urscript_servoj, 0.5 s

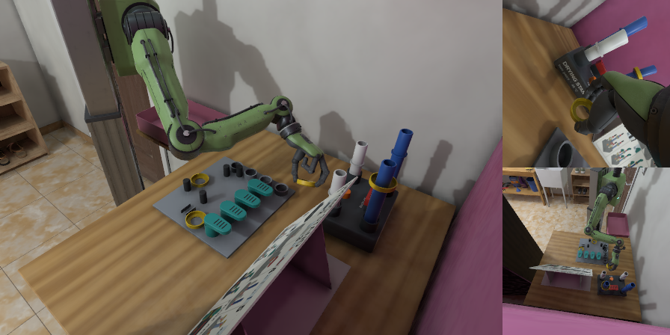R joints 1 51 103 -91 46, 421 -554 66, -23 -40 -88, 67 -73 15, 52, tips 16 12 124, 24 79 125, 7 79 125, -10 43 55. Torso joints 674. Base. Camera 13 -1159 662, 28 74 -61, 94 -35 0
servoj([0.0167, 0.8892, 1.7936, -1.5876, 0.7950])
rq_move(117)
set_thumb([0.016, 0.012, 0.124])
set_index([0.024, 0.079, 0.125])
set_middle([0.007, 0.079, 0.125])
set_ring([-0.010, 0.043, 0.055])
set_torso([0.674])
set_base([0.000, 0.000, 0.0000])

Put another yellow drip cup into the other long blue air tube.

servoj([0.1089, 0.8932, 1.7363, -1.6458, 0.7746])
rq_move(156)
set_thumb([0.016, 0.026, 0.122])
set_index([0.023, 0.071, 0.124])
set_middle([0.007, 0.073, 0.125])
set_base([0.000, 0.000, 0.0004])
